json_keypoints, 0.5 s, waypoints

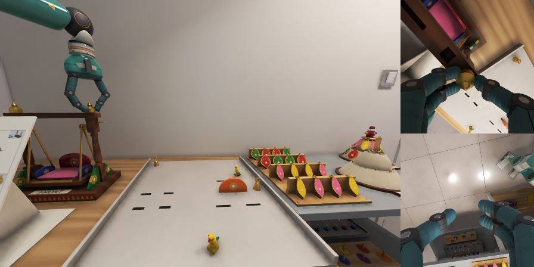R 363 -407 328, 1 1 -100, -65 76 0, 29, tips 0 -24 145, 12 23 146, -12 23 147. L 226 628 284, 0 0 -100, 99 15 0, 16, tips 0 17 145, 12 -16 146, -12 -16 146. Base. Head 46 11. Camera 173 67 286, 68 70 -20, 72 -70 0
{"right": {"points": [361.2, -408.4, 447.6, 378.7, -425.7, 327.6, 346.7, -388.1, 327.7], "thumb": [0.0, -23.7, 145.3], "index": [11.5, 22.7, 146.3], "middle": [-11.5, 22.9, 146.7]}, "left": {"points": [226.3, 627.6, 404.1, 243.8, 630.4, 284.1, 208.3, 624.9, 284.1], "thumb": [0.0, 16.7, 144.6], "index": [11.5, -16.2, 146.1], "middle": [-11.5, -16.4, 146.0]}, "base": [0.0, 0.0, 0.000], "head": [0.798, 0.200]}

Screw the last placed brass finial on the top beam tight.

{"right": {"points": [361.1, -408.3, 447.4, 378.6, -425.8, 327.4, 346.4, -387.9, 327.5], "thumb": [0.0, -23.9, 145.6], "index": [11.5, 23.0, 146.4], "middle": [-11.5, 23.3, 146.8]}, "left": {"points": [225.2, 625.1, 403.8, 230.7, 616.3, 283.8, 219.6, 634.5, 283.9], "thumb": [0.0, -0.3, 137.6], "index": [11.5, -3.2, 141.0], "middle": [-11.5, -3.4, 141.0]}, "head": [0.796, 0.200]}
